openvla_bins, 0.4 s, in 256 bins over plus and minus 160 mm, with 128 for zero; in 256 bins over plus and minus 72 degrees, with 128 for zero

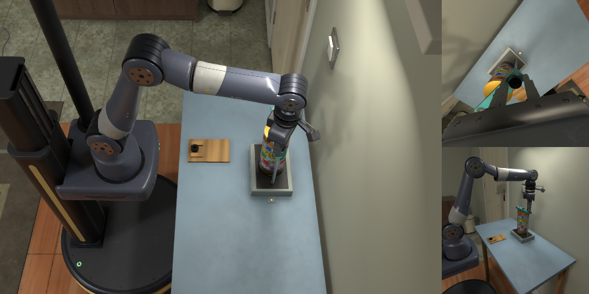R 162 -5 1209, 0 53 85, -50 73 -46, 34. Base. Camera 1284, 1 -54 -84

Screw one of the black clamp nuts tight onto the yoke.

128 128 128 128 125 124 80 128 128 128
